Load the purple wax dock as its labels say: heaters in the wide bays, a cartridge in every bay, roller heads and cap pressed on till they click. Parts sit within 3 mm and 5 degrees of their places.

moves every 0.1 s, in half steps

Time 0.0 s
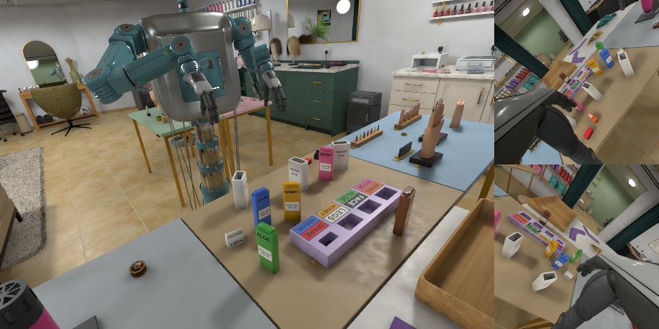C527 R463553449500600500544500410096t515488623i521606624m504606625e381523460 L520565508500600500456500590096t515512623i521394624m504394625e515563586

hold
B503498498
B510494492
B520487485
B530480477
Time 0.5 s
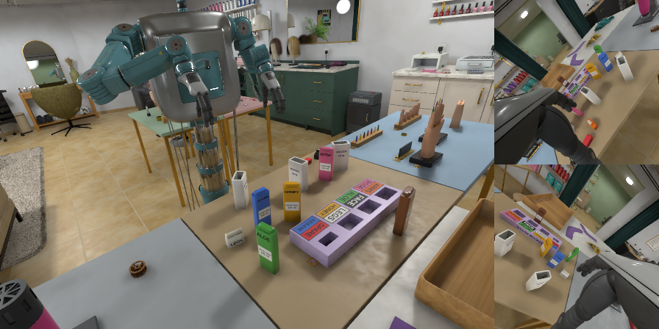C527 R459553441500600500541500409096t515488623i521606624m504606625e379523456 L518565499500600500459500591096t515512623i521394624m504394625e515563579

B539474470
B545470465
B550467462
B552464459
B553463458
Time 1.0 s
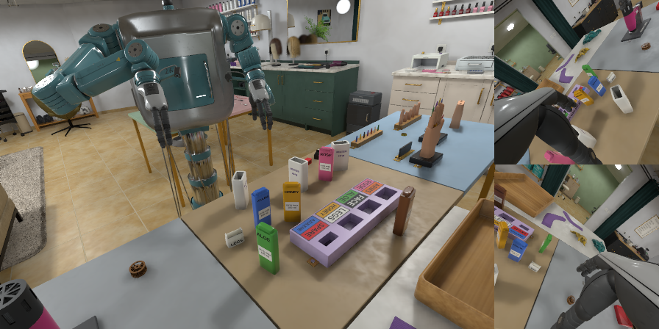C527 R436553408500600500528500404096t515488623i521606624m504606625e360523435 L502566456500600500472500596096t515512623i521394624m504394625e511563538

B553464459
B551466461
B546469464
B539473469
B531479475
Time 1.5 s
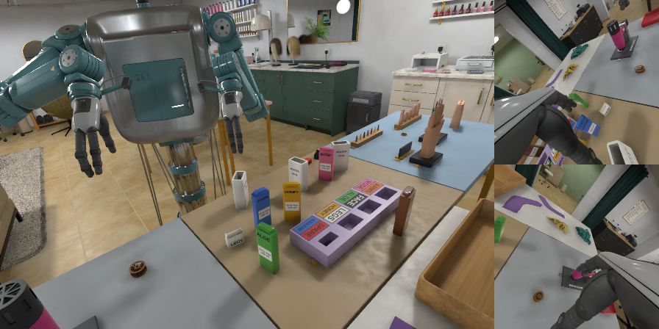C527 R409553378500600500515500401096t515488623i521606624m504606625e337523416 L481566417500600500485500599096t515512623i521394624m504394625e501563496

B523485482
B513492490
hold
hold
L519506508500508500500t500499500i500501500m500502500 B500500500
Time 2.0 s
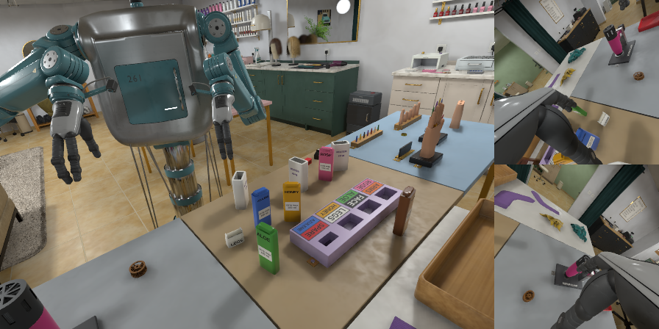C527 R404553374500600500512500401096t515488623i521606624m504606625e331523412 L478565412500600500488500599096t515512623i521394624m504394625e498563486

L539514509500518500500t500493501i500507501m500507500
L564522513500528500500t500489501i500512501m500512500
L582528523500534500500t500485501i500514501m500512500
L590530532500538500500t500487500i500512500m500512500
L589530537500538500500t500489500i500510500m500512500e558452578
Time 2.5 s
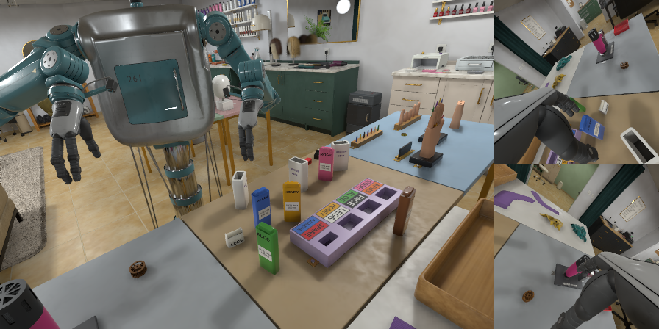C527 R404553374500600500512500401096t515488623i521606624m504606625e331523412 L496572417500600500517500599069t515495624i521412626m504410625e513555502

L585530538500538500500t500486500i500509500m500506500e544452572
L583530544500540500500t500497500i500501500m500501500e538452564
L580530550499540502500t500495500i500503500m500502500e533454555
L578532553499540502500t500503500i500499500e526458544
L575532556500540500500e521464535
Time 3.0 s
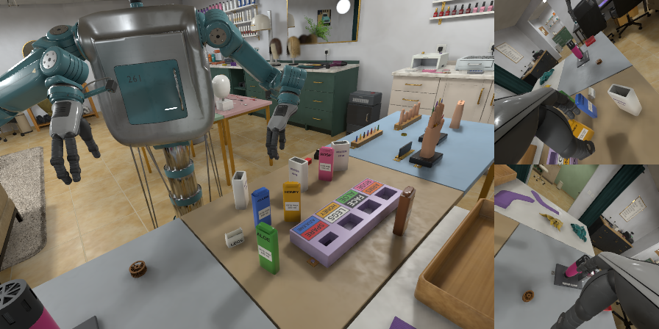C527 R404553374500600500512500401096t515488623i521606624m504606625e331523412 L517580429499600500550501587056t515488625i521417626m504416625e522543517

L572530561501540498500e517468527
L568530566501540498500
L563528565500538500500
L549522553500530500500
L535516539501522498500
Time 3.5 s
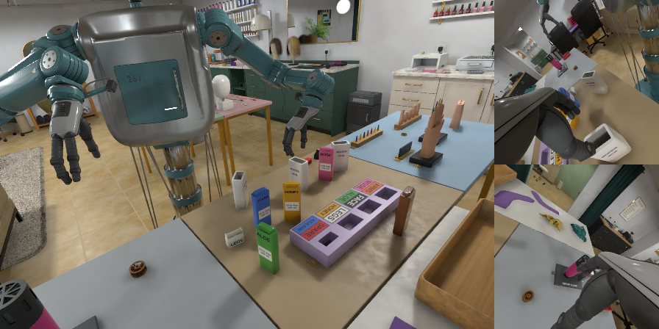C527 R404553374500600500512500401096t515488623i521606624m504606625e331523412 L533587444499600499574501567058t515490625i521417626m504416625e526537523

L518508522501514498500
hold
hold
L500502500
hold
L500510500t500496500i500505500m500505500
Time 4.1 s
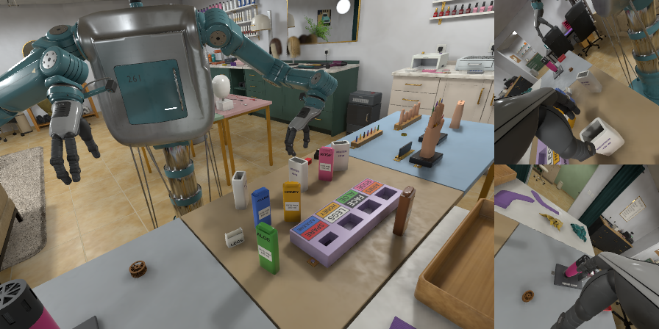C527 R404553374500600500512500401096t515488623i521606624m504606625e331523412 L535588446500600500577500564058t515490625i521417626m504416625e526536523

L498528499t501487499i500508499m500504499
L497546497t500498500i500501500m500502500
L497558497t500494500i500505500m500503500
L498556499t499503500i500499500m500501500
L500550500m500501500
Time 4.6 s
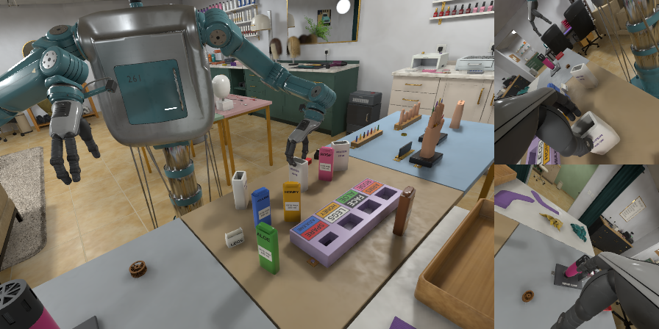C527 R404553374500600500512500401096t515488623i521606624m504606625e331523412 L534599446499600500577500564045t515482624i521423625m504422625e524539521

L500534500
L500516500
hold
hold
Lt500497500i500503500m500502500
Lt500495500i500505500m500505500
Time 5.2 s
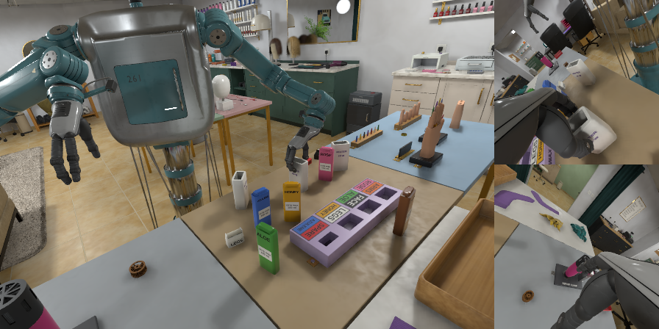C527 R404553374500600500512500401096t515488623i521606624m504606625e331523412 L534603446500600500577500564046t515484624i521423625m504422625e523541520

hold
Lt500496500i500505500m500505500
Lt500496500i500504500m500505500
Li500504500m500505500
Lt500501500i500504500m499500500
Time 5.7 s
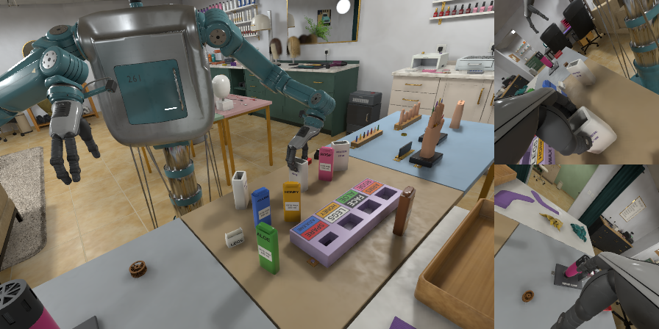C527 R404553374500600500512500401096t515488623i521606624m504606625e331523412 L534603446500600500577500564036t515479624i521429625m504429625e523541520

Lt500496500i500502500m500501500
Lt501488498i500505499m500503499
Lt501481496i500509498m500505499
L500498500i500510497m500506498
L501480498500496500500t501481496i499513497m500508498
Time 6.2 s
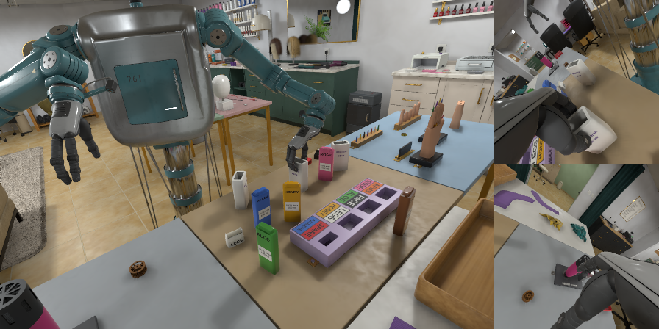C527 R404553374500600500512500401096t515488623i521606624m504606625e331523412 L534603446500600500576500564033t515477624i521430625m504429625e523541520

L505458497500488500500
L513442487500478500500
L522438476500468500500t502481495i500512497
L532448464500462500500
L539464459500460500500
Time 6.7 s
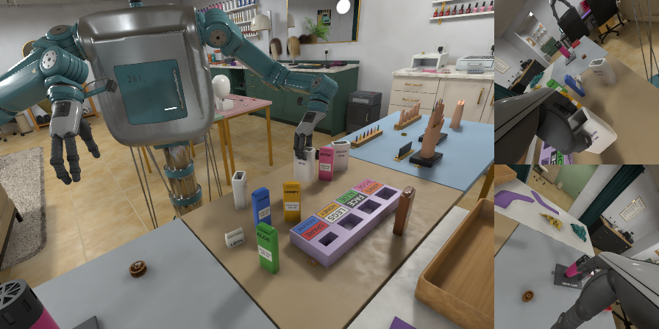C527 R404553374500600500512500401096t515488623i521606624m504606625e331523412 L539590440500600500558500581033t515478624i521430625m504430625e525538521

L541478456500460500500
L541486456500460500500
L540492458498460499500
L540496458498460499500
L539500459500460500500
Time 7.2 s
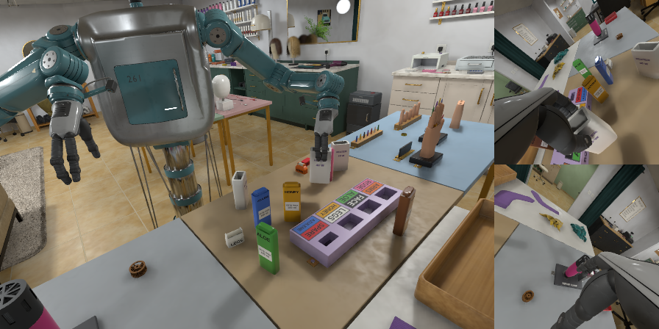C527 R404553374500600500512500401096t515488623i521606624m504606625e331523412 L550587429500600500525500597033t515478624i521430625m504430625e527540515

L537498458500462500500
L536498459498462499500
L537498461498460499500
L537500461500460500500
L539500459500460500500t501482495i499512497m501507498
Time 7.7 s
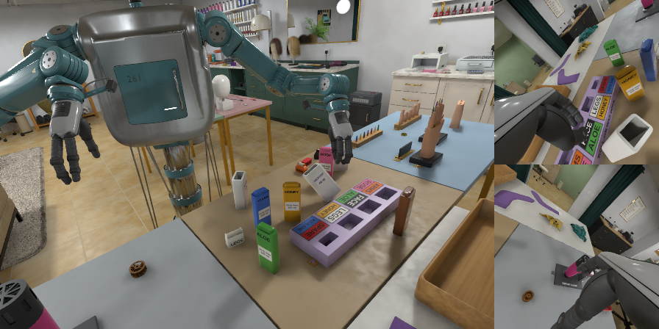C527 R404553374500600500512500401096t515488623i521606624m504606625e331523412 L560587418499600500490500600008t517461620i521441623m504436624e528542507

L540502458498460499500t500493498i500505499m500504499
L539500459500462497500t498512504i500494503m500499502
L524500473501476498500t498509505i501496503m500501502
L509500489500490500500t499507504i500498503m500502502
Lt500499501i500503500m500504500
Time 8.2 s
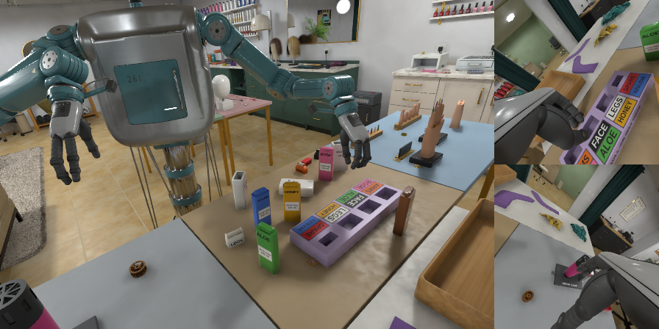C527 R404553374500600500512500401096t515488623i521606624m504606625e331523412 L566587411500600500468500595014t515467624i521439626m504439626e528544499

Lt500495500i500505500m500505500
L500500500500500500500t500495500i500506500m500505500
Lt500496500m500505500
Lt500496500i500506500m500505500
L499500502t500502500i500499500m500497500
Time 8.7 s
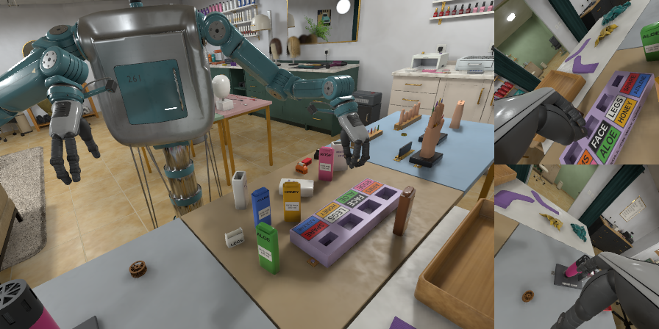C527 R404553374500600500512500401096t515488623i521606624m504606625e331523412 L566587411500600500468500595000t515461624i521447626m504446625e528544499

L489504507502504494500t500509500i500490500m500490500
L477510515504510488500t500515500i500483500m500485500
L461516525505516481500t500518500i500481500m500483500
L451520535506522474500t500518500i500481500m500482500
L444524540506524471500t500518500i500482500m500482500
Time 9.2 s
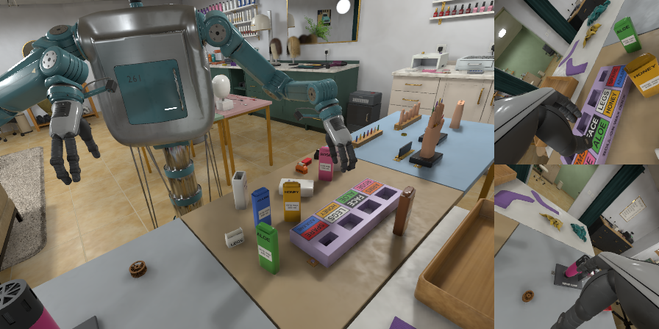C527 R404553374500600500512500401096t515488623i521606624m504606625e331523412 L558591418516599503481500598045t515483624i521423626m504422626e525545506

L440526542506524471500t500519500i500482500m500482500
L440526542504524470500t500518500i500484500m500484500
L443526541503524468500
L442528543503524468500
L442528543500524469500
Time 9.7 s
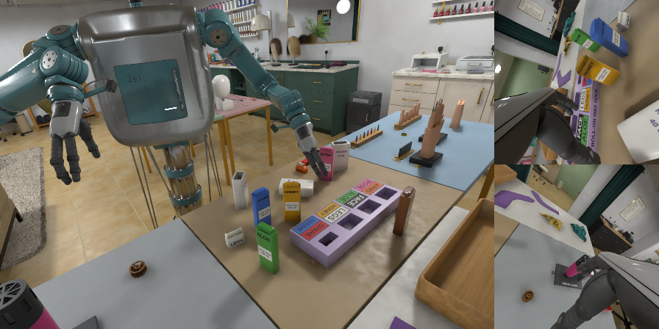C527 R404553374500600500512500401096t515488623i521606624m504606625e331523412 L544597428543590499502500600084t515503624i521404626m504404626e514547522

L442528543498524470500
L442526543497524469500
L445526543497524469500
L446526541496524471500
L455522536495520475500
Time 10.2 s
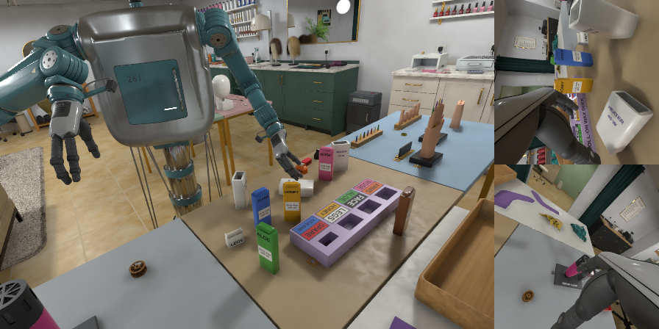C527 R404553374500600500512500401096t515488623i521606624m504606625e331523412 L530603439564575484524500597085t515504624i521404626m504404626e497547536

L466516526497516482500
L480510515498508490500
hold
hold
hold
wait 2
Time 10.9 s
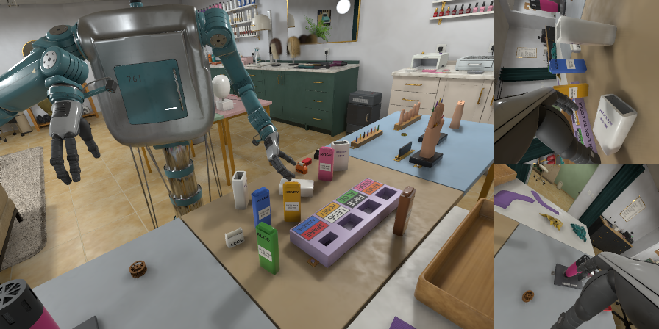C527 R404553374500600500512500401096t515488623i521606624m504606625e331523412 L527605441568571480528500596085t515504624i521404626m504404626e490546540

L500522500t500496500i500503500m500503500
L500544500
L498560499m500503500
L498564499t500497501i500499500m500501500
L498558499t500491501i500504500m500503500
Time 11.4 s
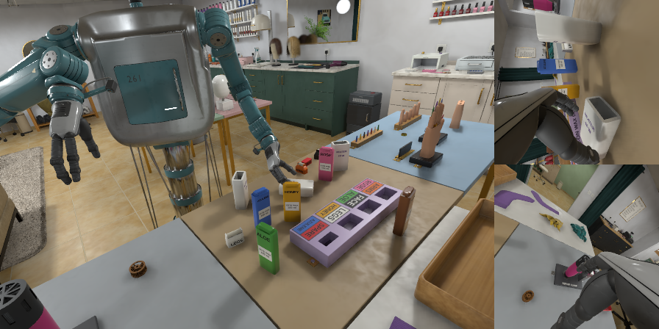C527 R404553374500600500512500401096t515488623i521606624m504606625e331523412 L527616441568571480528500596078t515499625i521407626m504407626e486550536

L500548500t500500499i500498500m500500499
L499528502t500495500i500503500m500502500
L500510500t500504499i500499499m500499500
hold
hold
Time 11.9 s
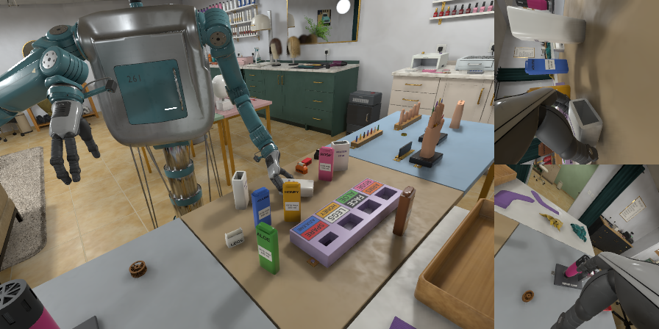C527 R404553374500600500512500401096t515488623i521606624m504606625e331523412 L527622441568571480528500596074t515497624i521408625m504408625e484552533

Lt500502500
Lt500495500i500506500m500505500
hold
Li500506500m500505500
Lt500495500i500506500m500505500
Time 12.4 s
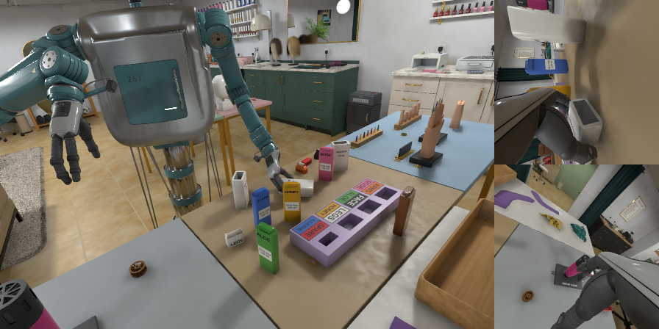C527 R404553374500600500512500401096t515488623i521606624m504606625e331523412 L527622441568571480528500596066t515494624i521414625m504413625e484552533

Lt500495500i500506500m500505500
Lt500495500i500506500m500505500
Lt500501500i500500501m500505500
Lt500495500i500503500m500501500
Lt500485499i500509499m500503499
Lt501475497i500515498m500506498
L500492500502500501500t501474497i499515498m500507499
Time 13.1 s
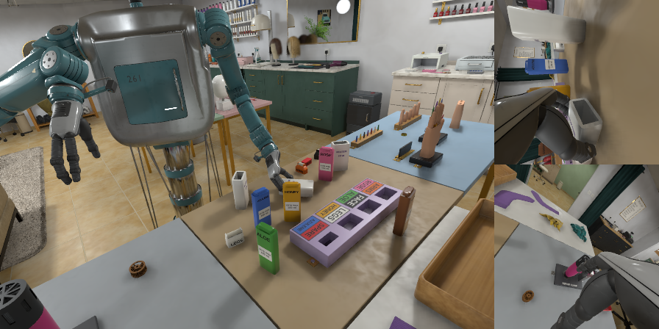C527 R404553374500600500512500401096t515488623i521606624m504606625e331523412 L527622441568571480528500596059t515491624i521418625m504417625e484552533

L501476498502498504500t502474497i499517498m500509499
L503466500503496513500
L504466498505494525500
L504468498509492533500t501474496
L504472498509490536500
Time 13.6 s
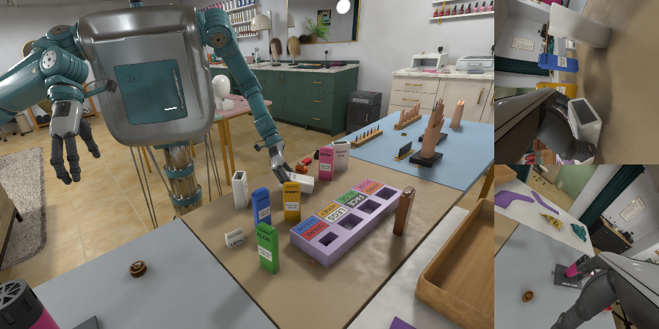C527 R404553374500600500512500401096t515488623i521606624m504606625e331523412 L527615441554583487523500597058t516491624i521418625m504417625e497547536

L503474500508490538500
L504476498506490536500
L504476498506490536500
L504478498506490536500
L504480498505490538500
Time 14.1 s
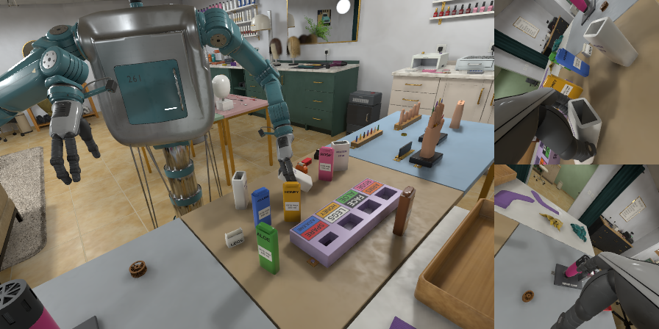C527 R404553374500600500512500401096t515488623i521606624m504606625e331523412 L527610441524597496515500599058t516491624i521418625m504417625e516537534

L506480499505490538500
L504482501505490538500e555452483
L503482500502490538500
L502484501502490538500
L502482501502490538500
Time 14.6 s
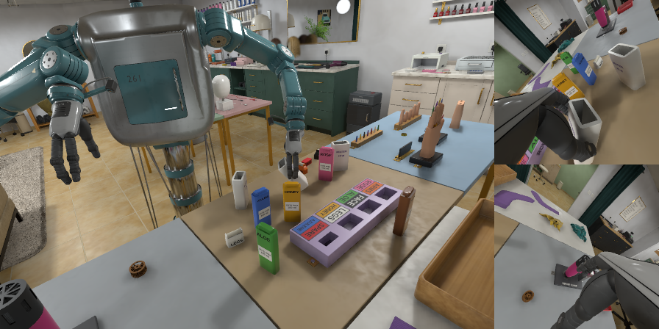C527 R404553374500600500512500401096t515488623i521606624m504606625e331523412 L526605442490600501506500600058t516491624i521418625m504417625e531524528

L500484503502490538500t500474496e534460481
L499486504502488538500e511488493
L496488505500488538500
L491490505500490538500
L488496508500490538500
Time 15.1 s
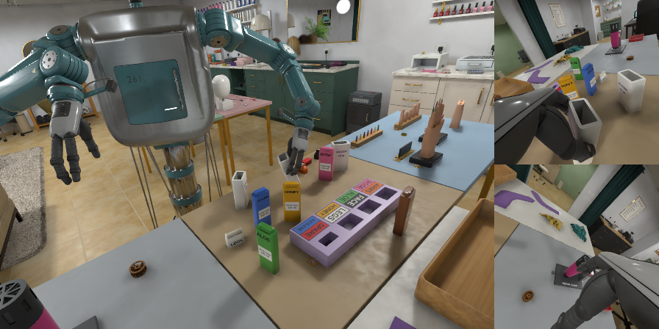C527 R404553374500600500512500401096t515488623i521606624m504606625e331523412 L524602443457590499497500600058t515491624i521418625m504417626e533522527

L485504509498490540500
L485510509497490539500
L485512509496490536500
L488514508497492529500
L493516505498494522500
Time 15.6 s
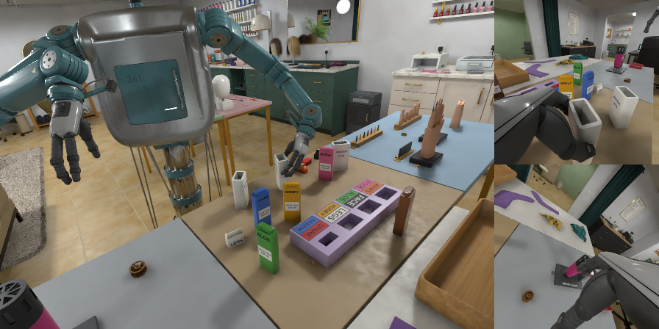C527 R404553374500600500512500401096t515488623i521606624m504606625e331523412 L520604445432573492489500599058t514491624i521418625m504417626e525533527

L496512502499496514500
L500506500
L500502500
hold
hold
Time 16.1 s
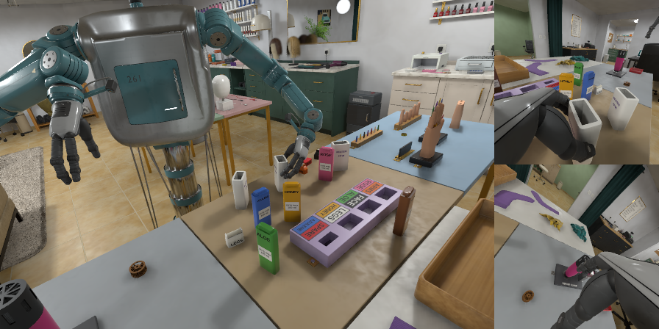C527 R404553374500600500512500401096t515488623i521606624m504606625e331523412 L520605445429570491487500599058t514490624i521418625m504417626e524536526

L499506502501500496500
L499512502502500494500
L499514502
L500514500501500498500
L500510500t503474496
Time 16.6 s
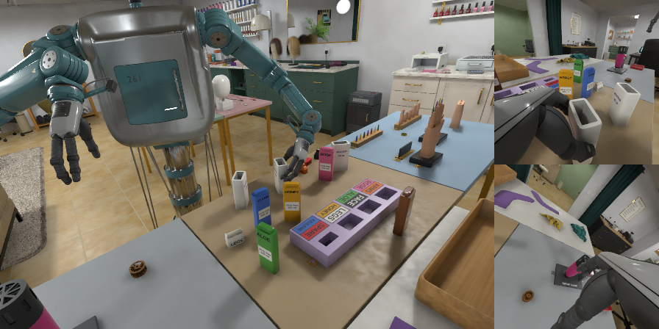C527 R404553374500600500512500401096t515488623i521606624m504606625e331523412 L519609445431572492487499599058t514490624i521418625m504417626e523537526

L500506500
hold
hold
L500500500
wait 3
Le473524501
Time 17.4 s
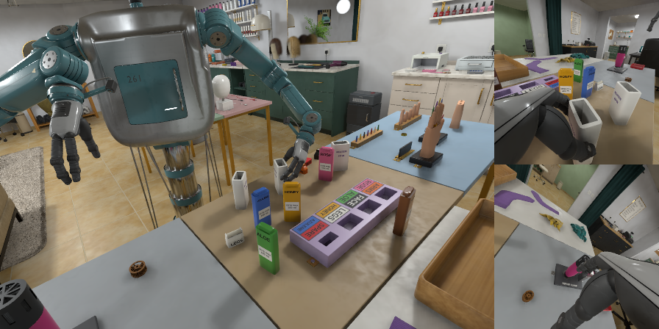C527 R404553374500600500512500401096t515488623i521606624m504606625e331523412 L519609445431572492488499599058t515491624i521418625m504417626e523537525

Le453542500
Le444548496
Le446548490
Le444546483
Le460534483
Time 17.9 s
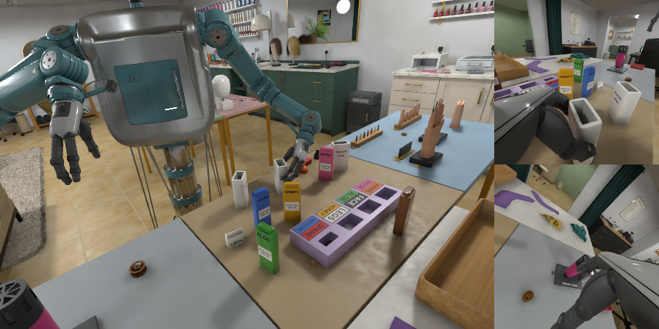C527 R404553374500600500512500401096t515488623i521606624m504606625e331523412 L519609445431572492487499599058t515491624i521418625m504417626e510549523

hold
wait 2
Lt501486499i500510499m500505499
Lt500499500i500501500m500501500
Lt500501500i500499500m500499500
Lt500501500i500498500m500498500
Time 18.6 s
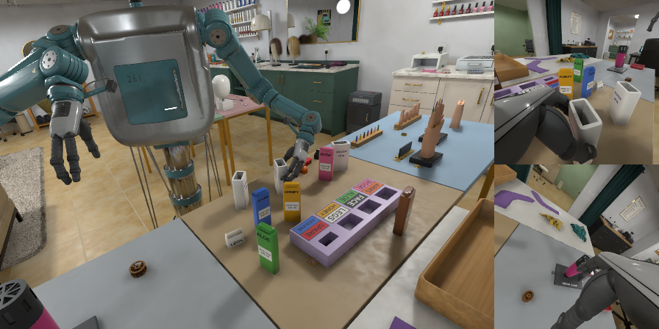C527 R404553374500600500512500401096t515488623i521606624m504606625e331523412 L519609445431572492487499599062t515493624i521416625m504416626e507551522

Lt500501500i500498500m500497500
Lt500502500i500497500m500497500
Lt500507500i500493500m500493500
Lt500511500i500488500m500489500
Lt500508500
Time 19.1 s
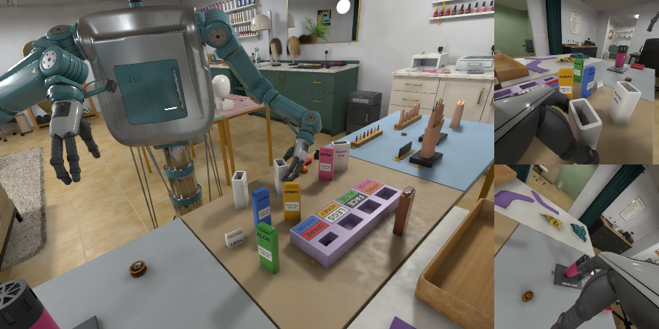C527 R404553374500600500512500401096t515488623i521606624m504606625e331523412 L519609445431572492487499599081t515502624i521406626m504406626e507551522

hold
hold
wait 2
L500496500
L500482500
L500462500
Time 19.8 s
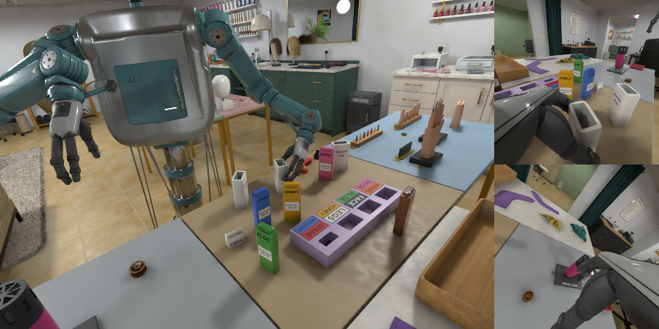C527 R404553374500600500512500401096t515488623i521606624m504606625e331523412 L519607445431572492487499599086t515504624i521403625m504403626e508551523

L500450500500504497500
L498450499501514493500
L498458499500524490500
L498470496500532487500
L498480496500534484500
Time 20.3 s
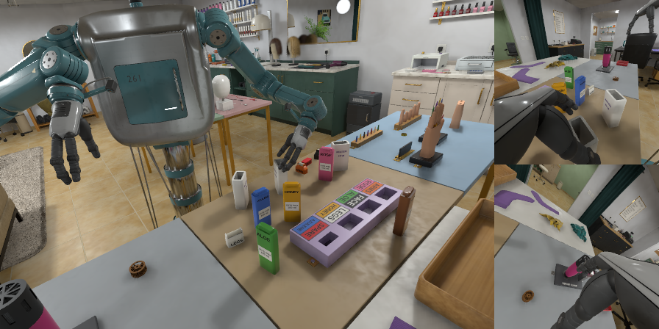C527 R404553374500600500512500401096t515488623i521606624m504606625e331523412 L519596445437578504506499600086t515504624i521403625m504403626e513546525

L498484496498536483500
L497486497495536483500
L497486497495536483500
L497486497495536483500
L497486497493536484500
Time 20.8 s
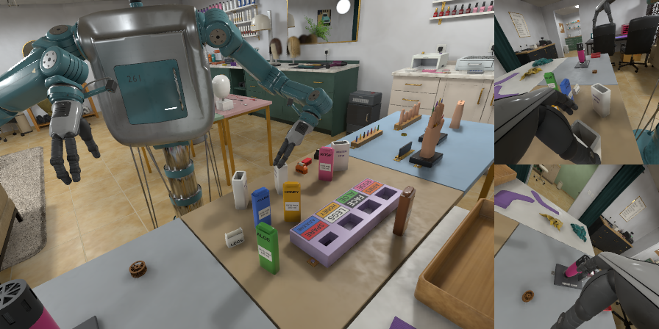C527 R404553374500600500512500401096t515488623i521606624m504606625e331523412 L519593445454587519537499593086t515504624i521403625m504403626e521542520

L497488497493536484500
L496488499491536485500
L496488499491536485500
L497488500490536487500
L497488500489536488500
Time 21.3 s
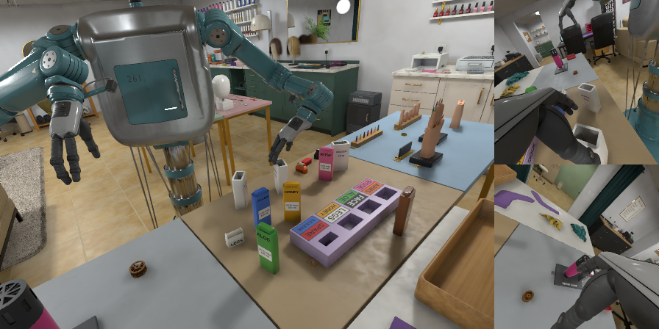C527 R404553374500600500512500401096t515488623i521606624m504606625e331523412 L519590445474594523565500576086t515504624i521403625m504403626e527539516

L497488500489536488500
L497488500487536487500
L496488502486536489500
L496488502486536491500
L496488502485536493500
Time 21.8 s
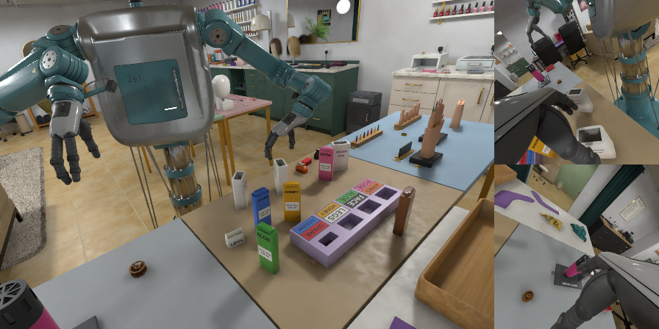C527 R404553374500600500512500401096t515488623i521606624m504606625e331523412 L519587445490598518586500551086t515504624i521403625m504403626e530536514

L499486502485536493500
L497486503485534493500
L496492502484534495500
L497502503484534495500
L499510502485532496500
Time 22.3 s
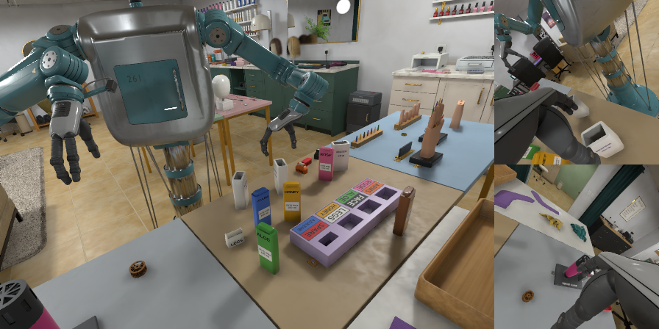C527 R404553374500600500512500401096t515488623i521606624m504606625e331523412 L518586445499600505598500522086t515504624i521403625m504403626e532534513

L499514502488524498500
L500512500493516499500
hold
L500502500
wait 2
Lt500495500i500505500m500505500
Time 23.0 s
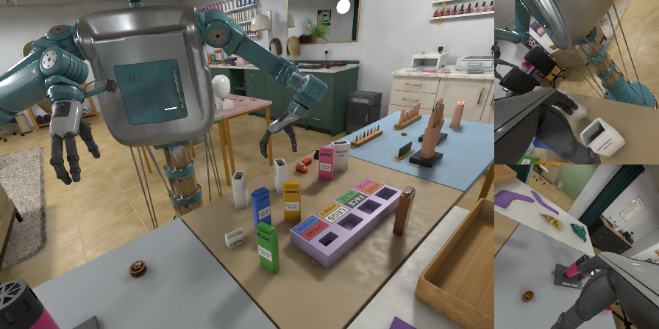C527 R404553374500600500512500401096t515488623i521606624m504606625e331523412 L518588445500600500599500512086t515504624i521403625m504403626e532534513

Lt500489500i500511500m500510500
Lt500488500i500512500m500511500
Lt500489500i500512500m500512500
Lt500499500i500501500m500501500
Lt500491500i500505500m500503500
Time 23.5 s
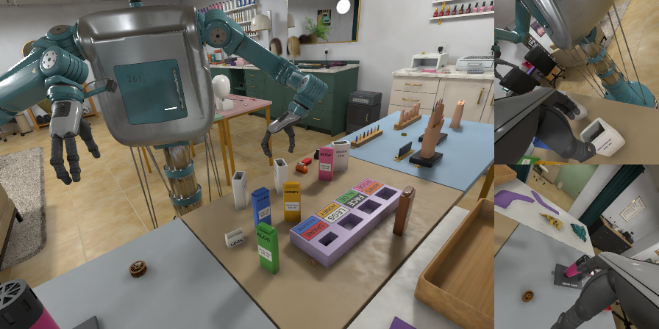C527 R404553374500600500512500401096t515488623i521606624m504606625e331523412 L518588445500600500599500512058t515490625i521417625m504417626e532534513

Lt500498500m500504500
Lt500496500
Lt500497500i500503500m500502500
Lt501487498i500508499m500504499
L500508500t500499500i500501500m500501500
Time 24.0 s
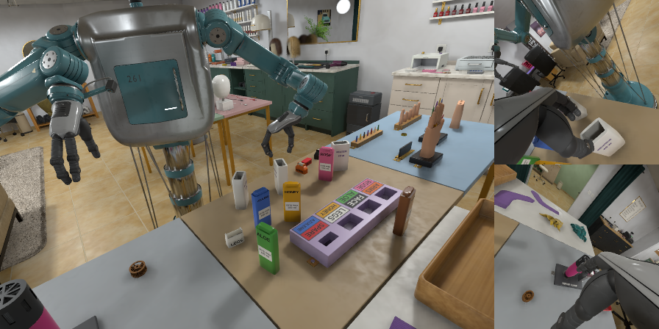C527 R404553374500600500512500401096t515488623i521606624m504606625e331523412 L518588445500600500599500512046t515483624i521423625m504421625e532534513

L500526503i500498500
L500544503m500499500
L499556502
L500556500
L500550500
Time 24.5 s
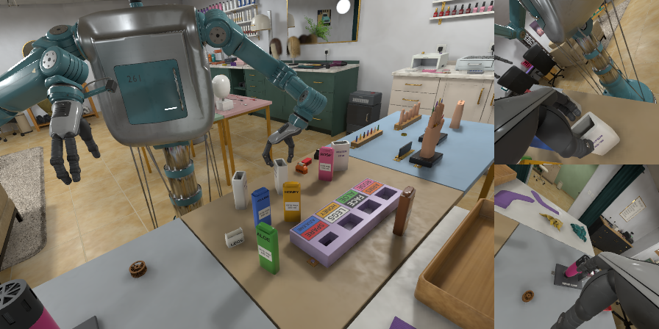C527 R404553374500600500512500401096t515488623i521606624m504606625e331523412 L518599445500600501599500512049t515485625i521421625m504421625e530538512

L500536500
L500518500
hold
hold
hold
Lt500494500i500505500m500505500
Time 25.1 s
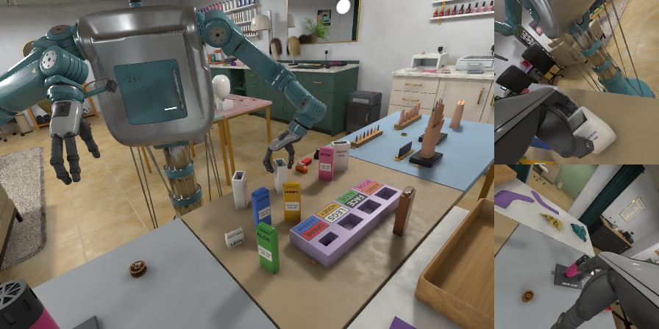C527 R404553374500600500512500401096t515488623i521606624m504606625e331523412 L518603445500600500599500512049t515485625i521421625m504421625e529539511

hold
Lt500494500i500505500m500505500
Lt500495500i500505500m500505500
Lt500495500i500505500m500505500
Lt500500499i500505500m500505500
